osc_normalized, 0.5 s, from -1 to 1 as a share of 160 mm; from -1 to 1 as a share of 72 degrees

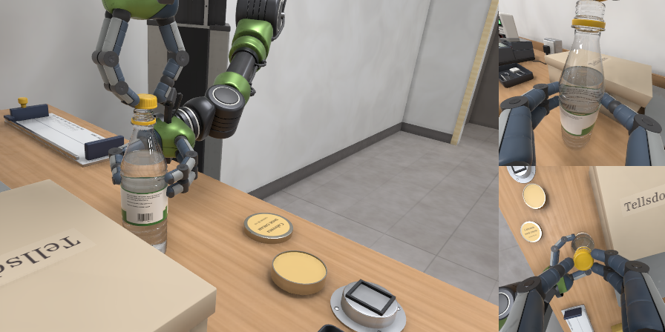R 740 -21 236, 10 4 -99, 55 -84 2, 24, tips 0 -20 146, 12 22 146, -12 20 146. L 735 -24 114, 96 -17 -20, -18 -98 0, 53, tips 0 34 144, 12 -37 146, -12 -37 146. Camera 1259 49 359, -92 12 -38, 9 99 8

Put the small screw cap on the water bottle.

[0.001, 0.004, -0.040, 0.000, 0.000, 0.000, 0.86, 0.000, 0.000, 0.000, 0.000, 0.000, 0.000, 0.000, 0.000, 0.000, 0.000, 0.001, 0.000, 0.000, 0.000, 0.000, 0.38, 0.000, 0.000, 0.000, 0.000, 0.000, 0.000, 0.000, 0.000, 0.000]
